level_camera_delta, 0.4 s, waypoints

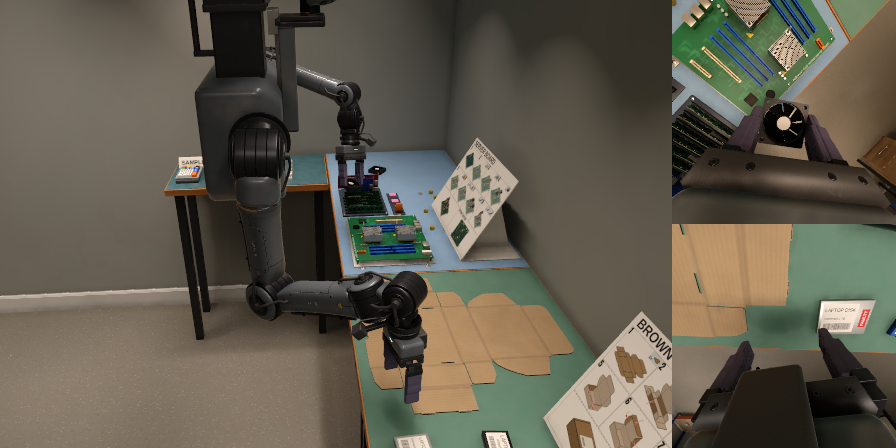R 123 801 891, 0 100 0, 30 0 -95, 94. L 43 713 1747, 2 95 -31, -77 -18 -61, 59. Base. Camera 897, -1 45 90, 100 1 0

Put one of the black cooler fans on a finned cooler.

R500500500501501500500 L548514421490550481496 B500500500
